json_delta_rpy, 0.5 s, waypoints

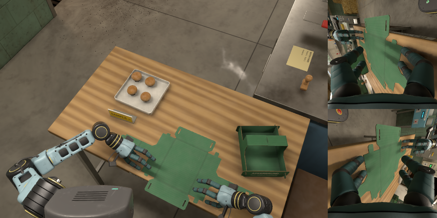R 381 -133 49, -1 82 -58, -1 58 82, 78, tips 19 -46 131, 19 48 131, -19 48 131, -19 -46 131. L 379 125 49, 1 -82 -57, 0 57 -82, 78, tips 19 46 131, 19 -48 131, -19 -48 131, -19 46 131. Base. Camera 40 -179 1159, 46 27 -85, 47 -88 -3

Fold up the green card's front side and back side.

{"right": {"position": {"x": 0.0, "y": 6.0, "z": 1.4}, "rotation": {"roll": 0.0, "pitch": 0.1, "yaw": 0.0}, "grip": 0.75, "thumb": {"thumb_x": 0.0, "thumb_y": -5.8, "thumb_z": 0.1}, "index": {"index_x": 0.0, "index_y": 0.4, "index_z": -0.1}, "middle": {"middle_x": 0.0, "middle_y": 0.4, "middle_z": 0.0}, "ring": {"ring_x": 0.0, "ring_y": -5.8, "ring_z": 0.1}}, "left": {"position": {"x": 0.3, "y": -6.8, "z": 1.5}, "rotation": {"roll": 0.0, "pitch": 0.2, "yaw": 0.0}, "grip": 0.74, "thumb": {"thumb_x": 0.0, "thumb_y": 5.2, "thumb_z": 0.1}, "index": {"index_x": 0.0, "index_y": -0.7, "index_z": -0.1}, "middle": {"middle_x": 0.0, "middle_y": -0.7, "middle_z": -0.1}, "ring": {"ring_x": 0.0, "ring_y": 5.8, "ring_z": -0.8}}, "base": {"forward": -0.1, "left": -0.1, "turn_left": 0.0}}
